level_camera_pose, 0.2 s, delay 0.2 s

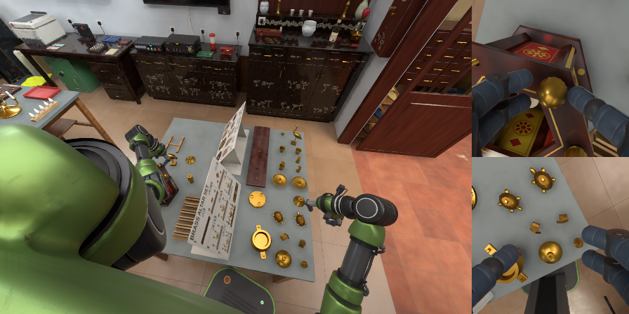R 315 674 244, 10 99 14, 84 0 -55, 53, tips 0 -36 145, 12 35 146, -12 34 146. L -423 835 583, -20 98 -5, 95 21 21, 30, tips 0 24 145, 12 -23 147, -12 -24 147. Base. Head 28 53. Camera 1820, 0 80 60, 100 0 0
R579668311510599514584500445053t500500500i500500500m500500500 L394709396480598495595521521030t500500500i500500500m500500500 B500500500 E500500

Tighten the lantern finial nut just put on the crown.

L394709396495598481527520594030t500499500
